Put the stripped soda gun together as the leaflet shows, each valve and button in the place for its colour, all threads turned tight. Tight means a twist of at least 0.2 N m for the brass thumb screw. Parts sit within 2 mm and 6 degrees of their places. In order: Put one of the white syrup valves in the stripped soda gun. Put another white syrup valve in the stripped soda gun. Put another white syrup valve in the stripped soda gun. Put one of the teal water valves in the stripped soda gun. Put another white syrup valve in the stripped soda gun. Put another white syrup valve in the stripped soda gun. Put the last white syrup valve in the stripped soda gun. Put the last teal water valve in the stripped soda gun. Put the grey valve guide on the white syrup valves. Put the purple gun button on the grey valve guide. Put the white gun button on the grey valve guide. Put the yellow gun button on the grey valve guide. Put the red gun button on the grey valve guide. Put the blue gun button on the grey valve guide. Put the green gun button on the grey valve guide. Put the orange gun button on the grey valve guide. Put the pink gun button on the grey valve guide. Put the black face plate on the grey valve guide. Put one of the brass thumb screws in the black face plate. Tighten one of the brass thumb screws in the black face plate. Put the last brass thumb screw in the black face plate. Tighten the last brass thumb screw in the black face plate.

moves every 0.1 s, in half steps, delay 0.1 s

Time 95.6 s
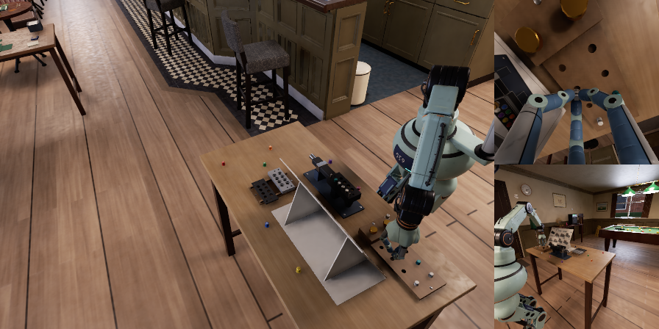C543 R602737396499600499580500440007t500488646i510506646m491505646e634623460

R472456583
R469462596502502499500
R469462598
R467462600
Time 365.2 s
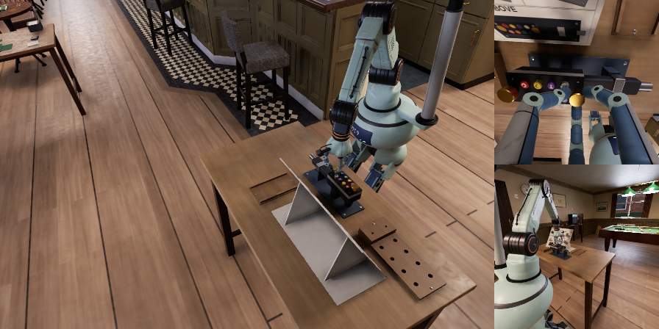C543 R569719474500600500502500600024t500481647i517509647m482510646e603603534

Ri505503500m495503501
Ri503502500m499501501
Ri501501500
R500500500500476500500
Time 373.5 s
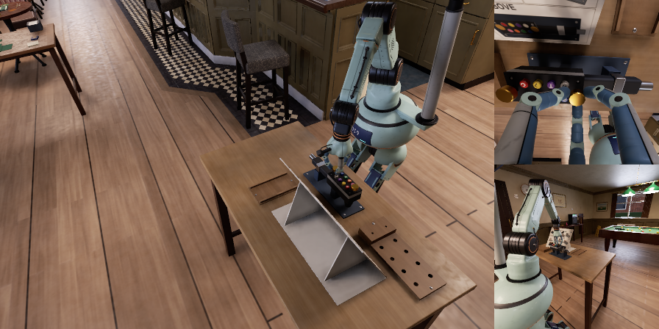C543 R570719474500600500502500600026t500479646i519511647m483511647e604603534

Ri504502499
Ri502501500m497501500
hold
R500502500500474500500
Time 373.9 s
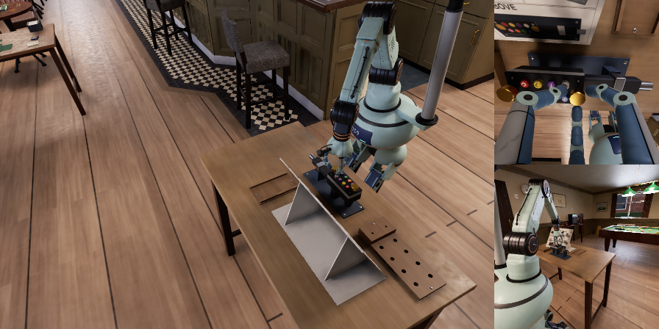C543 R570719474500600501502499600034t500475646i522513647m479513646e604603534

R500502500500430500500
R501500502500400500500
R501500502500390500500
R500500500500390500500
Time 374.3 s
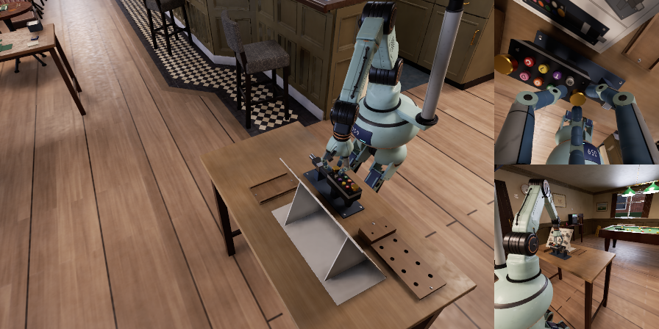C543 R570719475500600500441500581034t500475646i522513647m479513647e604603534

R499500498500388500500
R497500500500388500500
R498500501500390500500
R500500500500388500500
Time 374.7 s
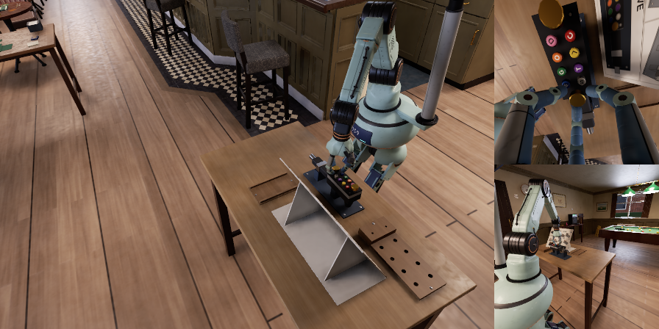C543 R570719474500600500401500511034t500475646i522513647m479513647e604603534

R500500500500388500500
R500500500501388502500
R500500500501390502500
R502498499502388499500
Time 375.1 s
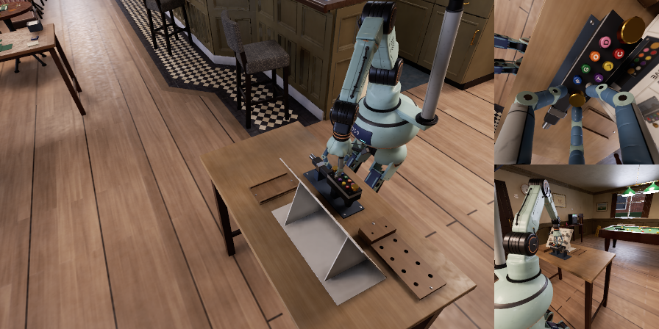C543 R570719474500600500425500433034t500475646i522513647m479513647e604602534

R500498500502390499500
R500500500500388500500
R500502500500390500500
R500500500501392502500
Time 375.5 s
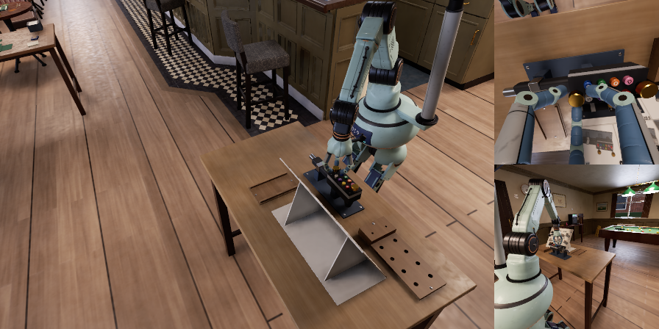C543 R570719474500600500498500400034t500475646i522513647m479513647e604603534

R500500500501388502500
R500500500500386500500
R500500500500390500500
R500500500501390502500
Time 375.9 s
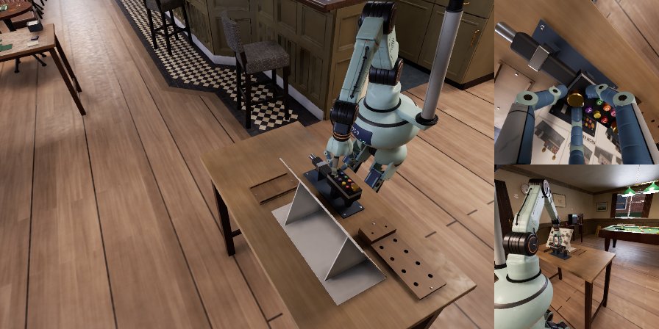C543 R570719474500600500573500432034t500475646i522513647m479513647e604603534

R500500500501390502500
R500500500500388500500
R500500500500390500500
R500500500500388500500
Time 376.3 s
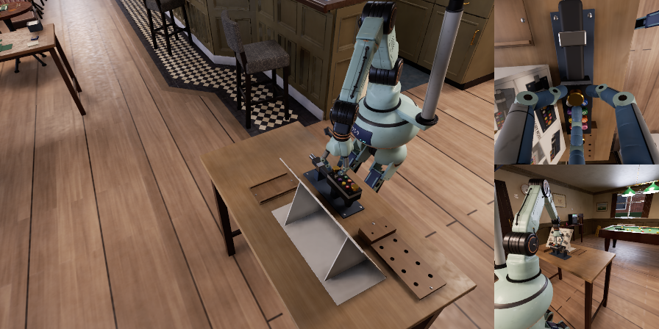C543 R570719474500600500600500508034t500475646i522513647m479513647e604603534

R500500500501390502500
R500500500501406502500
R500500500500434500500
R500502500500464500500
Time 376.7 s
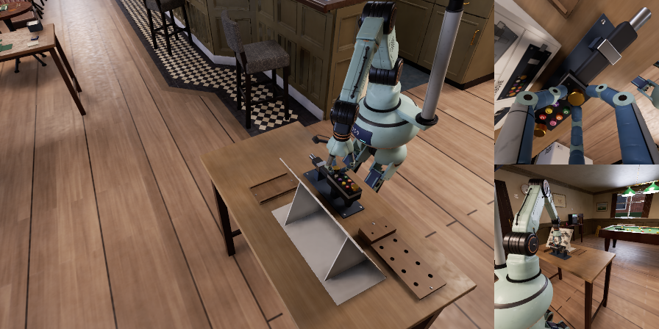C543 R570719474500600500573500568034t500475646i522513647m479513647e604603534

R500502500500486500500
R500500500
R500500500500500500500
hold
R500500500t500505500i496497500m504497500
hold
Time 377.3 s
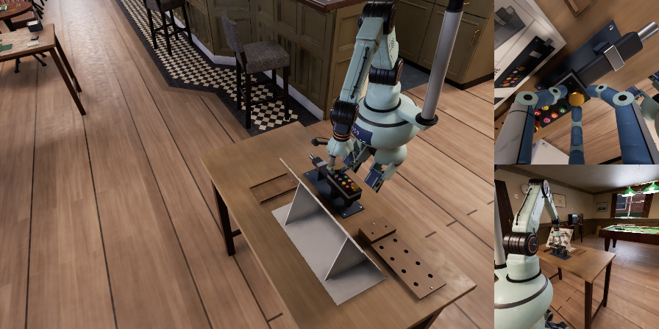C543 R570720474500600500568500573034t500475646i521513647m479513647e604603534

Rt500505500i495497500m504497500
Rt500505500i495497500m505497500
Rt500499500i498499500
Rt500499500i500500499m505497500
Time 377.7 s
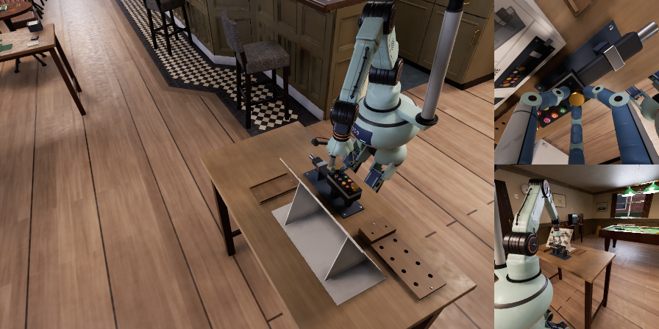C543 R570719474500600500568500573023t500480647i517510647m484509647e604603534

Rt500505498i494496497m505497498
Rt500512495i486492493m512493493
Rt500513495i484491492m514492492
Rm513493492
R500500500500524500500
R500500500500566500500
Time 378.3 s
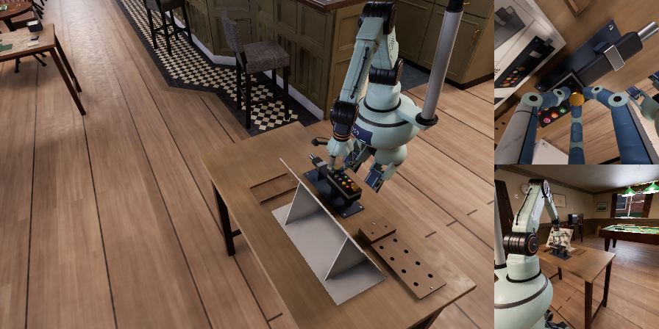C543 R570720474500600500570500572020t500481647i516509647m486508647e604603534

R500498500500594500500t500512495i484491492m513492492
R501498502500604500500t500513494i483491491m515491491
R501500502499606498500t500514493i481490490m517491490
R501500502499608498500t500516493i480489489m519490489
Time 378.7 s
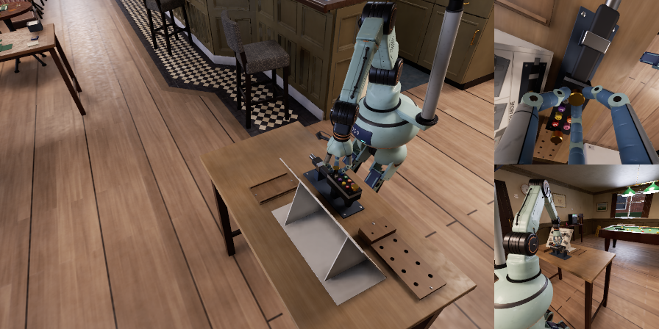C543 R570720474500600500599500511020t500481647i516509646m485508646e604603534

R501498502500608500500
R501498502500608500500
R501498502500606500500
R501498502499606498500
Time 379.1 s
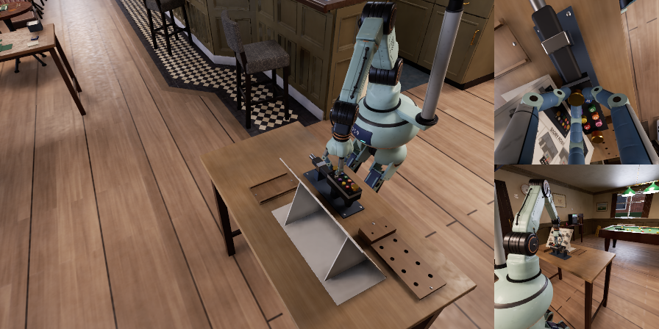C543 R569720474500600500577500436020t500481647i515510646m485508647e604603534

R501500502499606498500
R504498502500608500500
R504498502500608500500
R503500500499608498500
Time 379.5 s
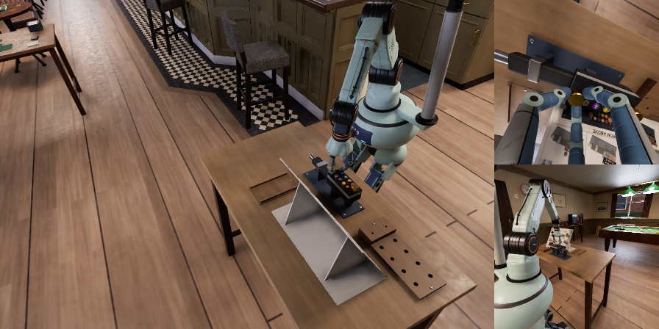C543 R569720474500600500509500400020t500482647i515510647m485508647e604603534

R503498500499604498500
R503498500500606500500i482487489m519491489
R503498500500608500500
R503498500500608500500
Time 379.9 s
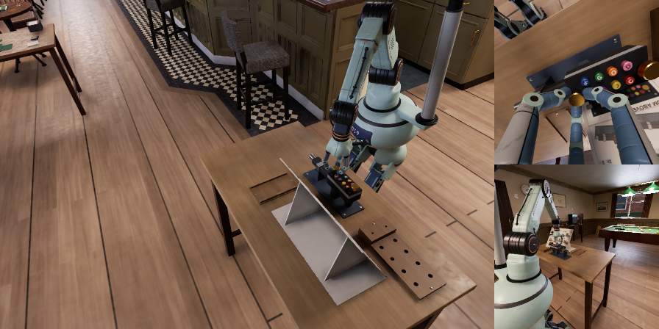C543 R569720474500600500435500424020t500482646i515510647m485509647e604603534

R503498500499604498500m520490488
R504498499497606500500
R504498499498606501500
R502498499500604500500
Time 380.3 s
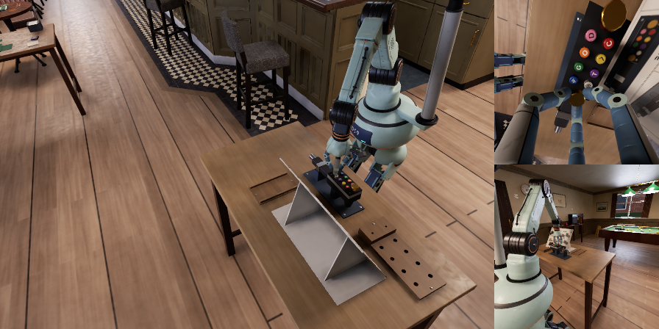C543 R569720475500600500400500492020t500482646i515510647m485509647e604603534

R502498499500606500500
R502498499500606500500
R502498499499608498500
R502498499499606498500
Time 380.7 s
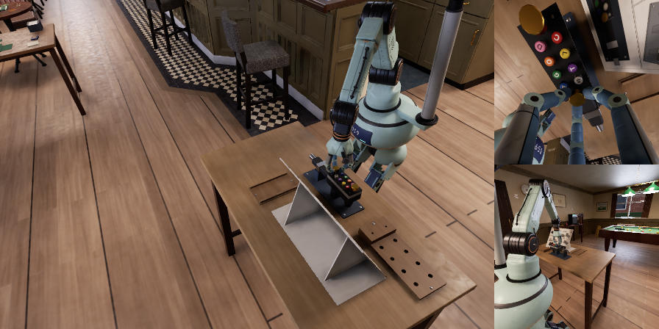C543 R570720475500600500424500565020t500482646i516510647m486509647e604603534

R502498499500606500500
R502498499500604500500
R500498500500582500500
R500498500500540500500
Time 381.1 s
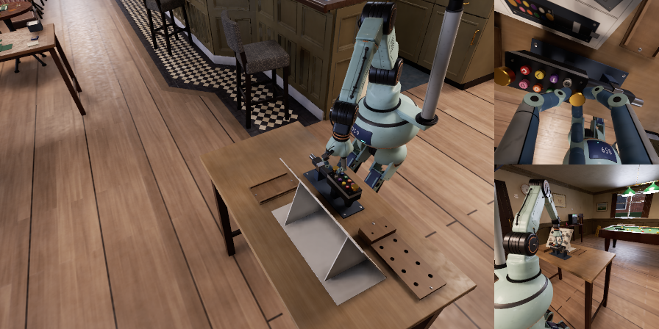C543 R570720474500600500491500600020t500482647i516510647m486509647e604603534

Ri480487488
hold
hold
hold
hold
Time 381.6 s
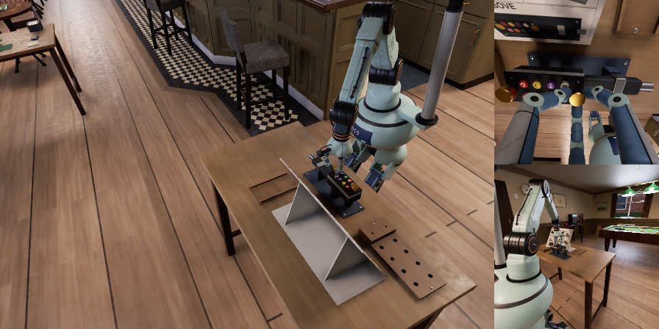C543 R570720474500600500502500600020t500482647i516510647m486509647e604603534

hold
R500496500
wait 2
Rt500507497i489493495m510495495
Rt500499500i499500500m501500500
Rt500498500i502501500m498501500
Rt500496500i503502500m497502500
Rt500494499i505502499m494503499
hold
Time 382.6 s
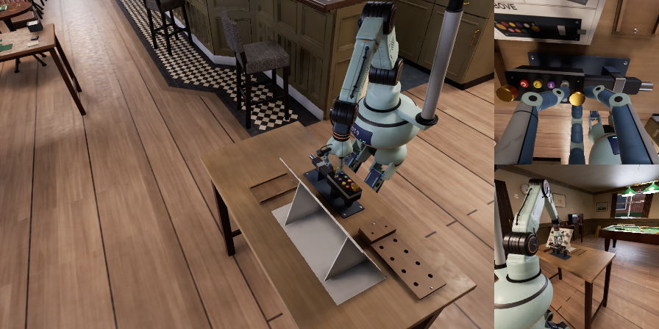C543 R570719474500600500502500600027t500478647i519512647m483511647e604603534

Rt500498500
Ri501500500
R501500502500476500500
R501500502500432500500
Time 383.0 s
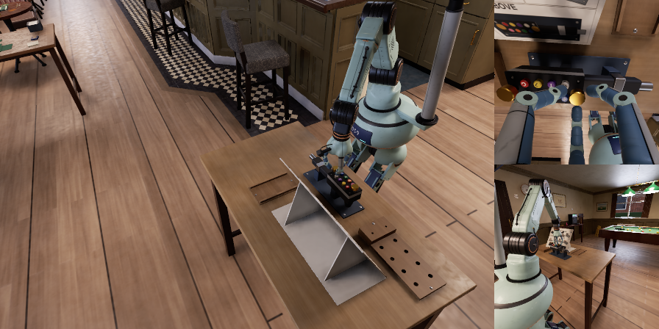C543 R570719474500600500499500600035t500475647i522513647m478513646e604603534

R500500500500400500500m500499500
R500500500500390500500
R500500500500388500500
R500500500500388500500
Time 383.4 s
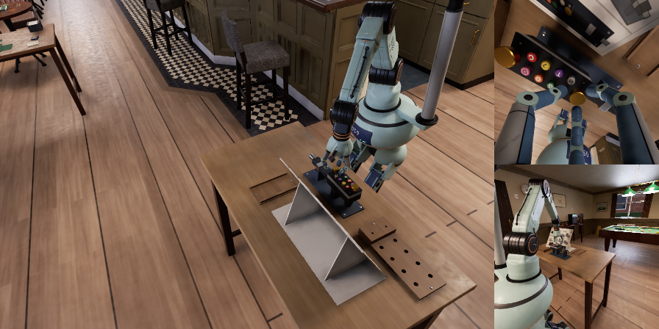C543 R570719475500600500434500575034t500475647i522513647m478512646e604603534

R500500500500388500500
R500500500500388500500
R500500500500388500500
R500500500501388502500
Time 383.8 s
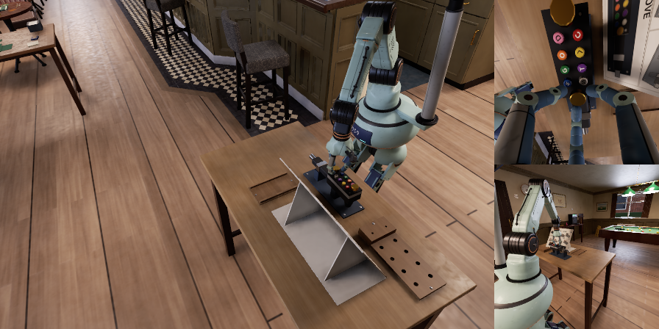C543 R570719475500600500400500500034t500475647i522513647m478512646e604602534

R500500500501388502500
R500500500500388500500
R499500498500390500500
R499500498500390500500
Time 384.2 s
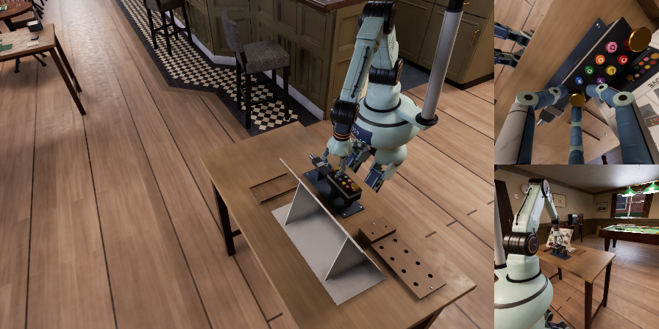C543 R570719475500600500432500427034t500475647i522513647m478512646e604602535

R500500500500388500500
R500500500501390502500
R500500500501390502500
R500500500502388499500
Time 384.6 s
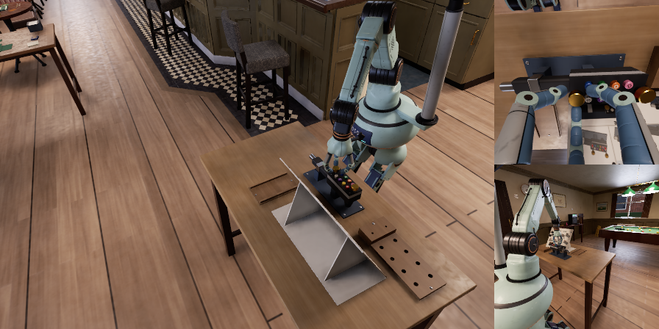C543 R570719474500600500509500400034t500475647i522513647m478512646e604602534

R500500500502390499500
R500500500501390502500
R500500500501390502500
R500500500500390500500
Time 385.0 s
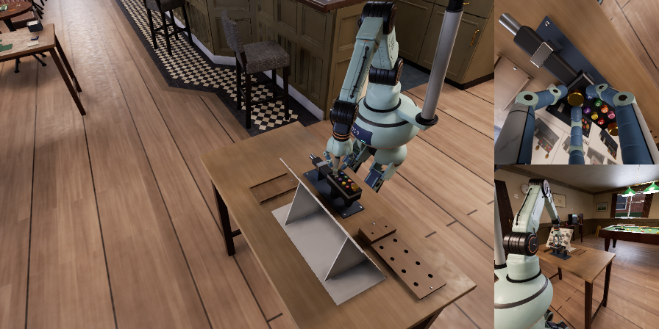C543 R570719474500600500580500440034t500475647i522513647m478512646e604603534

R500500500500390500500
R500500500500388500500
R500500500500386500500
R500500500500388500500
